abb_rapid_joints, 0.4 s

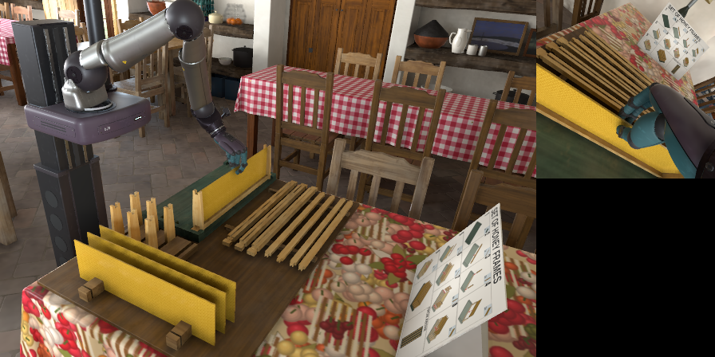R joints -15 63 38 118 55 -61 -35, 405 278 910, 7 1 -100, 100 2 7, 1, tips 14 37 124, 23 53 125, 6 53 125, -10 43 56, -22 42 51. Torso joints 824. Base. Camera 1083 -804 1526, -41 79 -45, 88 48 5
MoveAbsJ [-15.2,62.5,38.2,118.1,54.7,-61.0,-34.6], vmax, fine, tool0;
g_MoveTo 1.3;
Set_thumb [14.2,37.1,123.9];
Set_index [22.9,53.4,125.4];
Set_middle [5.8,53.3,125.0];
Set_ring [-9.9,42.9,56.1];
Set_little [-22.0,42.1,50.6];
Set_torso [824.0];
Set_base [0.0,0.0,0.0];

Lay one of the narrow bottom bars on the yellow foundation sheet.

MoveAbsJ [-12.4,55.7,41.4,119.6,60.4,-58.5,-40.0], vmax, fine, tool0;
g_MoveTo 17.2;
Set_thumb [15.1,29.4,123.9];
Set_index [23.0,64.4,125.3];
Set_middle [5.8,64.5,124.9];
Set_ring [-9.9,40.9,60.1];
Set_little [-21.0,39.8,55.9];
Set_base [-0.1,0.1,0.0];
